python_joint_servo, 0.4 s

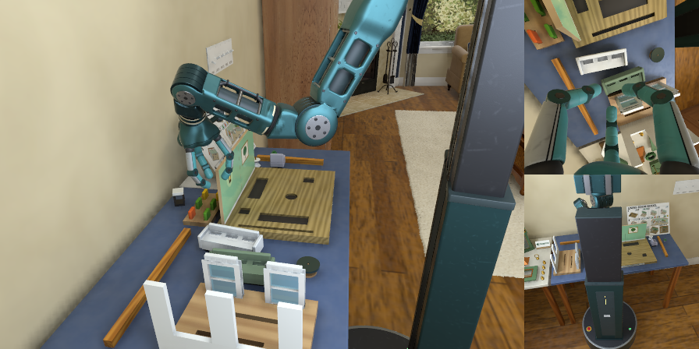R joints -30 21 98 -37 -108 -132, 441 140 246, -19 -8 -98, -79 60 10, 37, tips 0 -27 152, 23 13 152, -23 14 152. Torso joints 835. Base. Camera 13 805 631, 37 -82 -44, -92 -39 -5
arm.servo_j([-0.524, 0.368, 1.704, -0.647, -1.888, -2.305])
arm.gripper.move(0.037)
arm.move_thumb(0.000, -0.027, 0.152)
arm.move_index(0.023, 0.013, 0.152)
arm.move_middle(-0.023, 0.014, 0.152)
torso.move(0.835)
base.move(0.000, 0.000, 0.000)

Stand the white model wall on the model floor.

arm.servo_j([-0.823, 0.391, 1.661, -0.663, -1.942, -2.104])
arm.move_thumb(0.000, -0.028, 0.153)
arm.move_index(0.023, 0.014, 0.152)
base.move(0.000, 0.000, -0.001)
